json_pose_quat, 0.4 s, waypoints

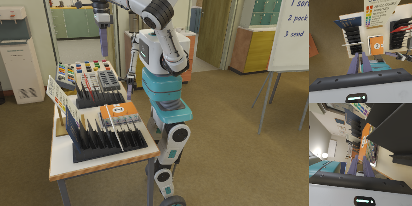R 210 -146 880, 26 95 -16, 3 -18 -98, 18. L 361 146 1267, 0 0 -100, 6 -100 0, 14. Base. Camera 425 1107 1540, -26 -83 -49, -96 29 3
{"right": {"position": [0.210, -0.146, 0.880], "rotation": [0.638, -0.759, 0.072, -0.111], "gripper": 0.018}, "left": {"position": [0.361, 0.146, 1.267], "rotation": [0.002, -1.000, -0.031, -0.001], "gripper": 0.014}, "base": [0.000, 0.000, 0.000]}

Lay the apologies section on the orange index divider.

{"right": {"position": [0.224, -0.074, 0.930], "rotation": [0.576, -0.799, -0.143, -0.100]}}
